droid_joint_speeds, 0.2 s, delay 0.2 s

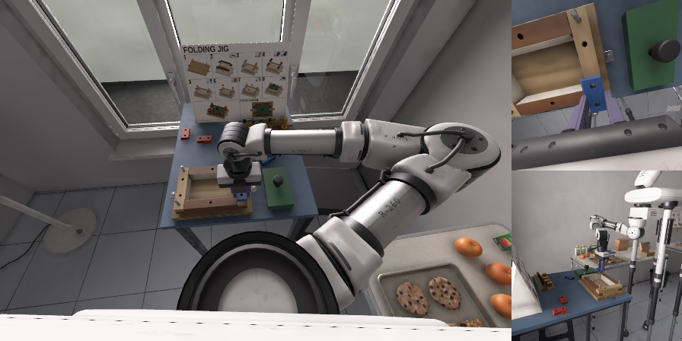R joints 61 99 -95 143 -88 80 -105, 533 52 87, 0 0 -100, 11 -99 0, 29. Torso joints 618. Base. Head 1 55. Camera 242 2 619, 58 1 -82, 2 -100 0

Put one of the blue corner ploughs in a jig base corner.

[-0.01, -0.02, -0.05, 0.00, -0.05, -0.02, 0.01, 0.87, 0.000, 0.000, 0.000, 0.00, 0.00, 0.00]
